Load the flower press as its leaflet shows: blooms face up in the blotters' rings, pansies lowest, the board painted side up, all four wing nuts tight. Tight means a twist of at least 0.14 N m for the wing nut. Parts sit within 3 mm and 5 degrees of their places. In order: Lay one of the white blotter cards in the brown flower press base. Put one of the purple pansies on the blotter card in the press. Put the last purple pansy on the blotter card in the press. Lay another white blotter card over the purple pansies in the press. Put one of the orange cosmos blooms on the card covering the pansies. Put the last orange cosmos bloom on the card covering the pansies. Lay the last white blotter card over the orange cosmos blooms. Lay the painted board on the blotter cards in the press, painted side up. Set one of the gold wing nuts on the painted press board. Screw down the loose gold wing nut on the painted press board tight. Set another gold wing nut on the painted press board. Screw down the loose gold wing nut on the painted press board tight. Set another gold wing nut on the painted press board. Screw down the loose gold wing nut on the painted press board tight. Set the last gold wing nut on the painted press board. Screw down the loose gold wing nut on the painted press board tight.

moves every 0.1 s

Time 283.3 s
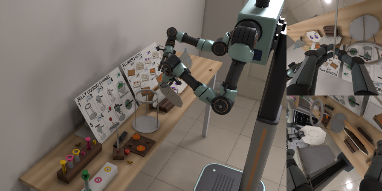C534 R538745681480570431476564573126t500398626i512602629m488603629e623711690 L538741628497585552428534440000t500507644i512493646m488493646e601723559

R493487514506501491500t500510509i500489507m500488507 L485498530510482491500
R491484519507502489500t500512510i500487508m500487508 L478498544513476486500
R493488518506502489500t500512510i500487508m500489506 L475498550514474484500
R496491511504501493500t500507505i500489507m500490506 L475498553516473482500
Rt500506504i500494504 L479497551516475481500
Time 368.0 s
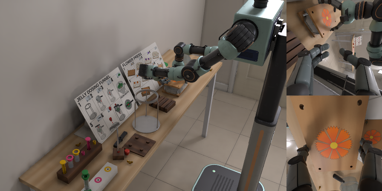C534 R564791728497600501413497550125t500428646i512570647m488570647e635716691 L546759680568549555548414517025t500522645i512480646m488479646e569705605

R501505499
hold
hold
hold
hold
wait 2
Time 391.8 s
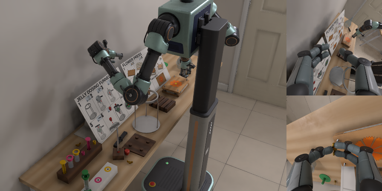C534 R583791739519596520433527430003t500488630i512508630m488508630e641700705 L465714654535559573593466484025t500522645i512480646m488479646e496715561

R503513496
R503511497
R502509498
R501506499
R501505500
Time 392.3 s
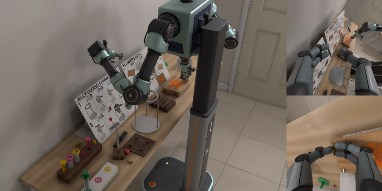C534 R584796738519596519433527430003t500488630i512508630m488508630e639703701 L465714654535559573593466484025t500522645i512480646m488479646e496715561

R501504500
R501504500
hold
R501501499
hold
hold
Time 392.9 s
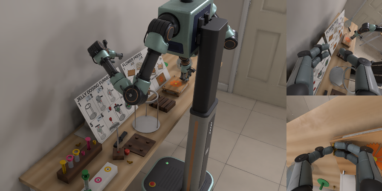C534 R584797738519596520433527430003t500488630i512508630m488508630e638703700 L465714654535559573593466484025t500522645i512480646m488479646e496715561

Rt500505497i500497499m500497499
Rt500502499i500499500m500499500
Rt500499500i500501500m500501500
Rt500498500i500502500m500502500
Rt500496500i500504500m500504500
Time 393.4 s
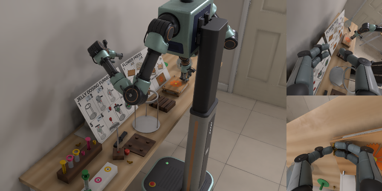C534 R584798738519596519433527430004t500488630i512509631m488509630e638703700 L465714654535559573593466484025t500522645i512480646m488479646e496715561

Rt500492500i500508500m500509500
Rt500494500i500508500
hold
hold
hold
R500499500499499500500
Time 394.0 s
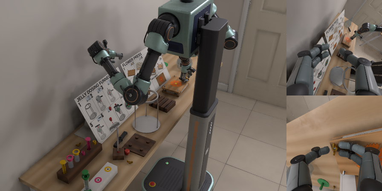C534 R584797738519596520433527430020t500481630i512518631m488518631e638703700 L465714654535559573593466484025t500522645i512480646m488479646e496715561

R500499500497500503500
R501499500494500506500
R502500500491500509500
R501500500489500510500
R501499501490500509500
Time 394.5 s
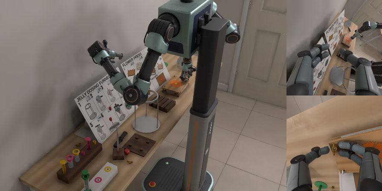C534 R584798738509599510432514428020t500480630i512518631m488518631e642696711 L465714654535559573593466484025t500522645i512480646m488479646e496715561

R501499500492500508500
R501499500495500505500
hold
R500499499
hold
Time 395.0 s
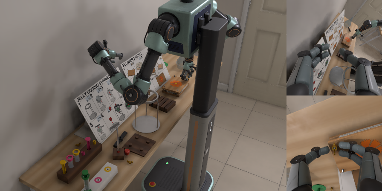C534 R584797738500600500431500427020t500481630i512518631m488518631e644691719 L465714654535559573593466484025t500522645i512480646m488479646e496715561

hold
hold
R501501499500478500500t500502500i500499500m500499500
R501502499500459500500t500504500i500497500m500498500
R501502500500467500500t500506500i500495500m500495500
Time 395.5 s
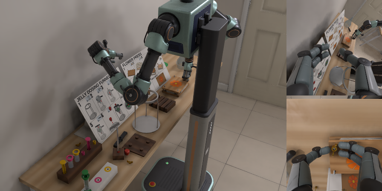C534 R584798738500600500455500411018t500482630i512517631m488517631e644692718 L465714654535559573593466484025t500522645i512480646m488479646e496715561

R500500500500487500500i500495500m500495500
Rt500504500i500495500m500495500
Rt500503500i500500499m500495500
Rt500498499i500501499m500495500
Rt500498499m500495500
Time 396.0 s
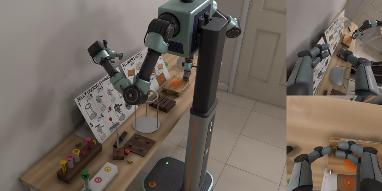C534 R584798738500600500466500406009t500486630i512515631m488509631e644692718 L465714654535559573593466484025t500522645i512480646m488479646e496715561

R501500499m500495500
Rt500502499i500498499m500499499
Rt500506498i500496498m500498498
Rt500509496i500493497m500495496
Rt500506497i500495498m500496497
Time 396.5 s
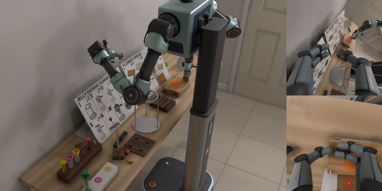C534 R584798738500600500465500406005t500488629i512514630m488506629e644692718 L465714654535559573593466484025t500522645i512480646m488479646e496715561

R501499499500502500500
R501499499500520500500m500498499
R501500499500541500500t500505497i500495498m500497499
R501500498500553500500t500506496
R502500498500556500500t500507496i500495498m500495498
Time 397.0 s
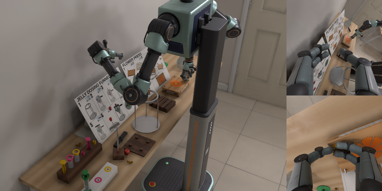C534 R584798738500600500419500441004t500488628i512512629m488506629e644692718 L465714654535559573593466484025t500522645i512480646m488479646e496715561

R501500498500556500500
R501500498500555500500t500509495i500494497m500493497
R501500498500555500500
R501500498500556500500
R501500498500556500500m500493497
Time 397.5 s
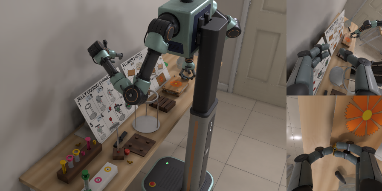C534 R584798738501600500407501537003t500489629i512512630m488507629e644692718 L465714654535559573593466484025t500522645i512480646m488479646e496715561

R500500498500556500500
R500500498500556501500
R500500498500555501500
R500500498500555500500
R500500498500556500500
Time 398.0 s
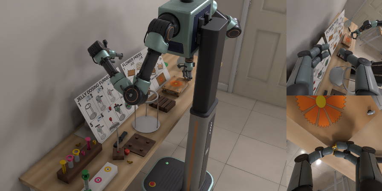C534 R584798738500600499483501598003t500489629i512512630m488507630e644692718 L465714654535559573593466484025t500522645i512480646m488479646e496715561

R500500499501556500500
R500500499501556500500
R500500499500556500500
R500500499500556501500
R500500499500556500500
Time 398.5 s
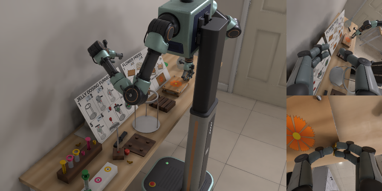C534 R584798738500600500574500567003t500489629i512512630m488507630e644692718 L465714654535559573593466484025t500522645i512480646m488479646e496715561

R500500499501556500500
R501500500501556500500
R501500500500554500500t500507496i500495498m500494498
R501500499500536500500t500503498i500498499m500498499
R501500499500515500500t500499500i500501500m500501500
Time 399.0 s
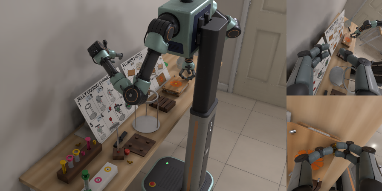C534 R583798738500600500600500492004t500488629i512511630m488507630e644692718 L465714654535559573593466484025t500522645i512480646m488479646e496715561

Rt500498500i500502500m500502500
Rt500497500i500504500m500504500
Rt500496500
Ri500501500
Rm500504500
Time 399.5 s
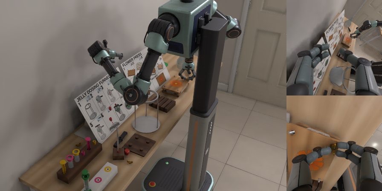C534 R584798737500600500600500491012t500484629i512515630m488511630e644692717 L465714654535559573593466484025t500522645i512480646m488479646e496715561

hold
Rt500500501i500500501m500503501
Rm500502501
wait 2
R500500500500477500500t500493500i500507500m500508500
R500500501500453500500t500489501i500511500m500512500
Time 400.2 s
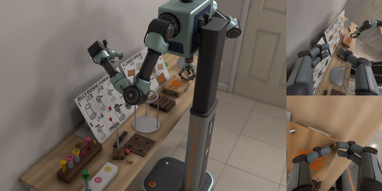C534 R584798738500600500600500503016t500483630i512516631m488516631e644692717 L465714654535559573593466484025t500522645i512480646m488479646e496715561

R501499500500443500500t500490501m500510500
R501499500500442500500
R501499499500442500500
R501500499500443500500t500499499
R501500499500442501500t500500499
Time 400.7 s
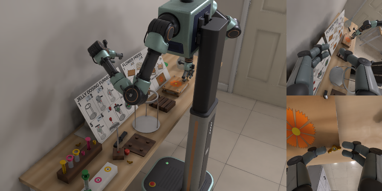C534 R584798738500600500557500582036t500473630i512525631m488526631e644692717 L465714654535559573593466484025t500522645i512480646m488479646e496715561

R501499499500441501500
R501499500500441500500
R501499500500442500500
R501500500500442500500
R501499499500442500500
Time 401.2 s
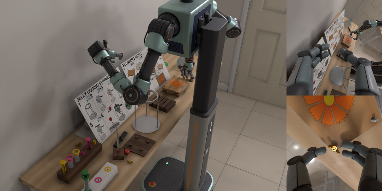C534 R584798738500600500447500585036t500473629i512526631m488526631e644692718 L465714654535559573593466484025t500522645i512480646m488479646e496715561

R501499499500441500500
R501499500500441500500
R500500500500441500500
R500500500500442500500
R500499500500442500500
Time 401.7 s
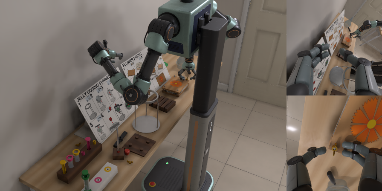C534 R584798738500600500400500495036t500473629i512526631m488526631e644692718 L465714654535559573593466484025t500522645i512480646m488479646e496715561

R501499500500443500500
R500499500500442500500
R500500500500441500500
R500500500500442500500
R500499500500443500500
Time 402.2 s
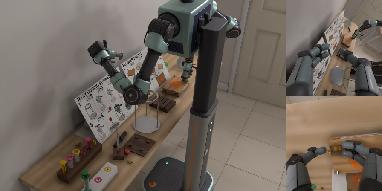C534 R584798738500600500455500411036t500473629i512526631m488526631e644692718 L465714654535559573593466484025t500522645i512480646m488479646e496715561

R500499499500442500500
R500499499500441500500t500505500i500496500m500496500
R500500499500441500500i500495500m500495500
R500499500500443500500t500509500i500491500m500491500
R500499499500441500500t500499500i500499500m500499500
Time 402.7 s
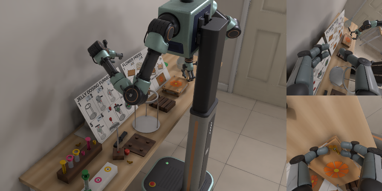C534 R584798738500600500555500417026t500478629i512521631m488521631e644692718 L465714654535559573593466484025t500522645i512480646m488479646e496715561

R500499499500446500500t500502499i500498499m500498499
R500500499500466500500t500505497i500496497m500495497
R500500500500487500500t500509496i500492497m500492497
Rt500503501i500496501m500496501
Rt500501502i500497502m500497502
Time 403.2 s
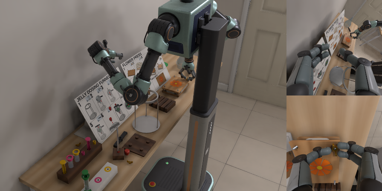C534 R583798738500600500589500455012t500485627i512514629m488514629e644692717 L465714654535559573593466484025t500522645i512480646m488479646e496715561

R501499499t500500503i500497502m500497502
Rt500502501i500496500m500496500
Rt500504500i500495500m500495500
Rt500505500i500495500m500495500
Ri500495500m500501500
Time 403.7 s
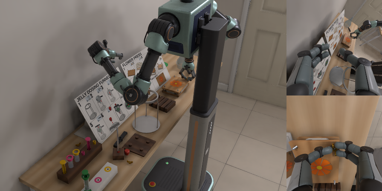C534 R584798738500600500589500455006t500487630i512509630m488511631e644692717 L465714654535559573593466484025t500522645i512480646m488479646e496715561

Rt500499500i500495500m500501499
Rt500502498i500499499m500496498
Rt500505496i500497497m500492496
Rt500508495i500496496m500491496
R500499500500503500500
R500499500500523500500t500508496i500496498
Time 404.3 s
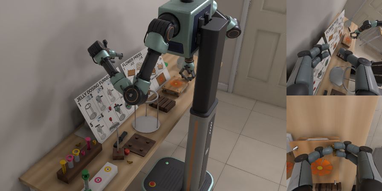C534 R584798738500600500587500450003t500488629i512507630m488510630e644692718 L465714654535559573593466484025t500522645i512480646m488479646e496715561

R500499500500545500500i500495498
R501499500500555500500i500495497m500492496
R501500500500557500500t500508495i500494497m500491496
R501500500500558500500t500509495
R501500500500559500500
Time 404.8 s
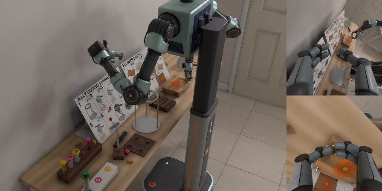C534 R584798738500600500504500400003t500489629i512507630m488510631e644692718 L465714654535559573593466484025t500522645i512480646m488479646e496715561

R500500500500558500500
R500500500500558500500
R500500500500558500500
R500500500500558500500
R500500500500558500500
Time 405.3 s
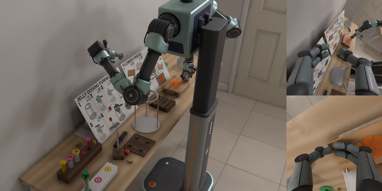C534 R584798738500600500415500447003t500489629i512507630m488510631e644692718 L465714654535559573593466484025t500522645i512480646m488479646e496715561

R500500500500559500500
R500500500500558500500
R500500500500558500500
R500500500500559500500
R500500500500558501500
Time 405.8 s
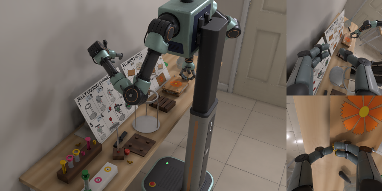C534 R584798738500600500412501548003t500489629i512507630m488510631e644692717 L465714654535559573593466484025t500522645i512480646m488479646e496715561

R501500500500558501500
R501500500500558500500
R501500500500559500500
R501500500500558500500
R501500500500557500500
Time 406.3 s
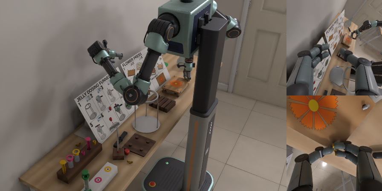C534 R584798738500600500488500599003t500489629i512507630m488510631e644692718 L465714654535559573593466484025t500522645i512480646m488479646e496715561

R501500500500558500500
R501500500500557500500
R501500500500558500500
R501500500500558500500
R501500500500559500500
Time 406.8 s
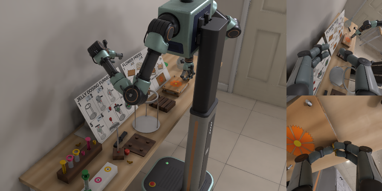C534 R583798738499600500580501560003t500489629i512507630m488510631e644692718 L465714654535559573593466484025t500522645i512480646m488479646e496715561

R501500500500558499500
R501500500500554499500t500507496i500495497m500493496
R501500500501535500500t500502499i500498499m500497499
R501500499501513500500t500499500i500501500m500501500
Rt500498500i500502500m500502500
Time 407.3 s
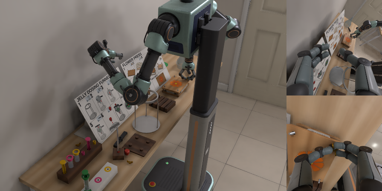C534 R584798738500600500600500491005t500487630i512507630m488511631e644692717 L465714654535559573593466484025t500522645i512480646m488479646e496715561

Rt500497500i500504500m500503500
Rt500496500i500505500m500504500
Rt500496500
Rt500498500i500504500
R500499500i500503500
Rt500501500m500500499
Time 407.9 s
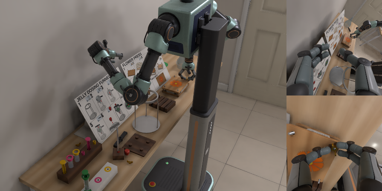C534 R584799738500600500600500491014t500483629i512514630m488515631e644692717 L465714654535559573593466484025t500522645i512480646m488479646e496715561

hold
Ri500501500
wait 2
R500499500500477500500t500492500i500509500m500508500
R500499500500453500500t500488501i500511500m500511500
R501500499500443500500t500490501
R501500499500443500500
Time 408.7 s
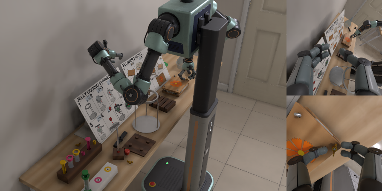C534 R584799738500600500590500544032t500474630i512524630m488524630e644692717 L465714654535559573593466484025t500522645i512480646m488479646e496715561

R501499499500443500500
R501499499500442500500t500500499
R501499499500441500500
R501500499500442500500
R501500500500442500500
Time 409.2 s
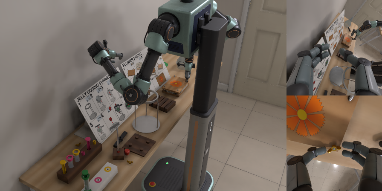C534 R584799738500600500517500599036t500473629i512526630m488526631e644692717 L465714654535559573593466484025t500522645i512480646m488479646e496715561

R501500500500442500500
R501499500500441500500
R501499499500441500500
R501499499500443500500
R501499500500442500500
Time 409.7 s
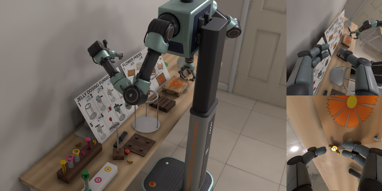C534 R584799738500600500417500555036t500473629i512526630m488526631e644692718 L465714654535559573593466484025t500522645i512480646m488479646e496715561

R500499500500442499500
R500500500500442499500
R500500500500441500500
R501499500500441500500
R501499500500442500500
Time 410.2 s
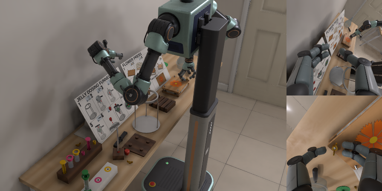C534 R584799738500600500411500455036t500473629i512526630m488526631e644692718 L465714654535559573593466484025t500522645i512480646m488479646e496715561

R500499500500441500500
R500500500500442500500
R500499500500443500500
R500499499500443500500
R500499499500442500500t500504500i500496500m500496500
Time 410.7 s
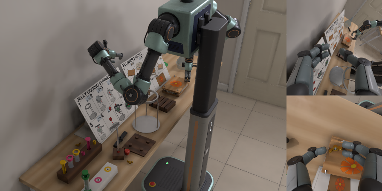C534 R584798738500600500496500400036t500473629i512526630m488526631e644692718 L465714654535559573593466484025t500522645i512480646m488479646e496715561

R500500499500442500500t500503499i500498499m500498499
R500500499500442500500t500503500i500497500m500497500
R500499499500443500500t500509500i500494500m500495500
R500499499500446500500t500503501i500496501
R500499500500465500500t500502500i500496500m500495500
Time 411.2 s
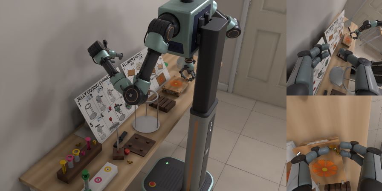C534 R584799738500600500579500439024t500480629i512521630m488521630e644692718 L465714654535559573593466484025t500522645i512480646m488479646e496715561

R500500500500487500500t500501500i500495500m500495500
Rt500502500i500495500m500495500
Rt500503500i500495500m500498500
Rt500504500i500495500m500501500
Rt500504500i500495500
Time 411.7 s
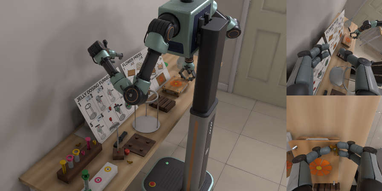C534 R584799738500600500590500456016t500482630i512514630m488517631e644692718 L465714654535559573593466484025t500522645i512480646m488479646e496715561

Rt500504500i500495500
Rt500504500i500495500
Rt500504500i500495500
Rt500504500i500495500
Rt500500499i500500499m500498500
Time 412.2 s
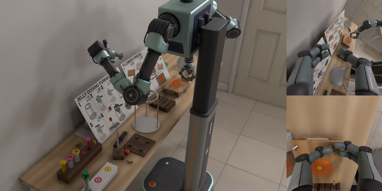C534 R583799738500600500590500456007t500488630i512506631m488518631e644692718 L465714654535559573593466484025t500522645i512480646m488479646e496715561

Rt500502497i500499498m500496498
Rt500504496i500497497m500494497
R501499499500504500500t500505496
R501499499500524500500t500505498i500496499m500494498
R501499499500545500500t500505498
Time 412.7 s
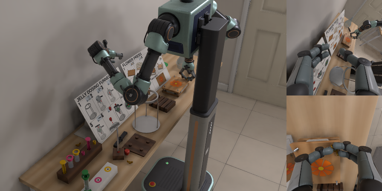C534 R584799738500600500587500451005t500489628i512505629m488516630e644692718 L465714654535559573593466484025t500522645i512480646m488479646e496715561

R501499499500555500500i500496498
R501500499500557500500t500506496i500495497m500494497
R500500499500559500500t500507496m500493497
R500500500500558500500i500494497
R500500500500558500500t500508496m500492497
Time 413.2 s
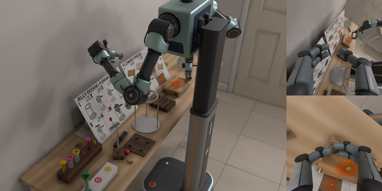C534 R584799738500600500494500400004t500489628i512505629m488516630e644692718 L466714654534559573593466484025t500522645i512480646m488479646e496715561

R500500500500557500500i500493496
R499500500500558500500
R499500500500558500500
R499500501500559500500
R499500501500558500500
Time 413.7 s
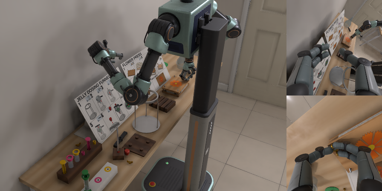C534 R584799738500600500411500455004t500489629i512505629m488515630e644692718 L466714654535559573593466484025t500522645i512480646m488479646e496715561

R500500501501559500500
R500500500501558500500
R500500500500557500500
R500500501500558500500
R501500501500557500500
